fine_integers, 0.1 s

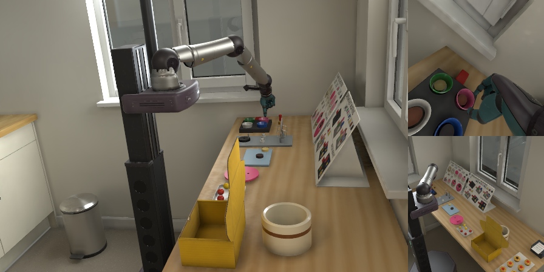R 354 646 76, 0 0 -100, -5 100 0, 20, tips 15 22 124, 15 72 125, 6 44 74, -10 40 66, -21 39 60. Base. Camera 692 -1523 719, -30 90 -32, 96 28 -10
35413,64582,7643,-858,31402,38,2021,1470,2245,12448,1498,7172,12548,646,4360,7393,-961,4008,6576,-2127,3932,5966,0,0,0

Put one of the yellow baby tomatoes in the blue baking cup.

35418,64584,7638,-856,31402,35,1430,1470,2645,12448,1498,6672,12548,643,4365,7407,-965,4004,6563,-2149,3884,5891,2,-10,0
